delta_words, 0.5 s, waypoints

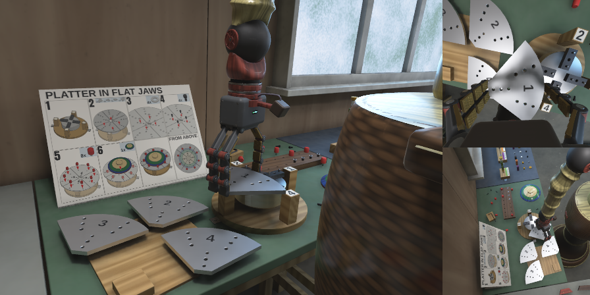R 46 264 574, -1 100 -1, 61 1 79, 123. Camera 1202, 1 32 95, 100 -3 0

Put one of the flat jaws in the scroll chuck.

R right 86 away 98 cw 13 tipright 1 close 9
